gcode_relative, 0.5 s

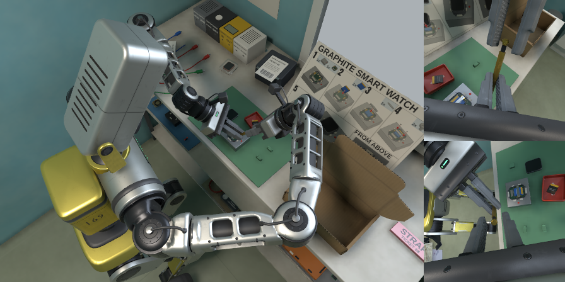R 428 -62 189, -40 48 -78, 92 26 -30, 26. L 401 -28 144, 52 -60 -61, -76 -65 0, 8. Base. Camera 90 -458 1017, 22 45 -86, 85 -52 -5

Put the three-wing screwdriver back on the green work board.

T1 G91 G1 X-14.8 Y-89.7 Z35.4 A-0.4 B-0.1 C0.4 S26.5
T2 G91 G1 X8.8 Y-5.9 Z-8.7 A2.5 B5.7 C6.5 S0.0
